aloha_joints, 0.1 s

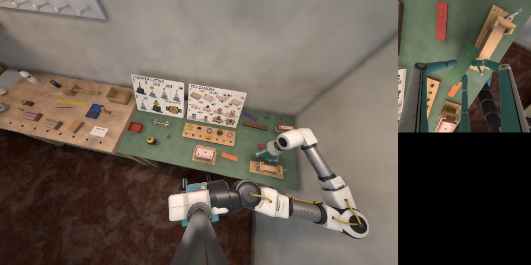R joints 94 116 -84 129 -86 96 39, 229 -459 997, 1 0 -100, -89 45 -1, 42, tips 0 -30 199, 22 13 199, -22 13 199. Torso joints 360. Base. Head -8 66. Camera 62 -19 1862, 41 -5 -91, -13 -99 -1
[1.644, 2.032, -1.465, 2.245, -1.507, 1.683, 0.684, 0.24, 0.000, -0.030, 0.199, 0.022, 0.013, 0.199, -0.022, 0.013, 0.199, 0.360, 0.000, 0.000, 0.000, -0.134, 1.145]

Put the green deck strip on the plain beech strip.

[1.663, 2.246, -1.452, 2.246, -1.502, 1.707, 0.374, 0.15, 0.000, -0.021, 0.198, 0.019, 0.007, 0.198, -0.020, 0.007, 0.198, 0.359, 0.000, 0.000, 0.000, -0.135, 1.145]
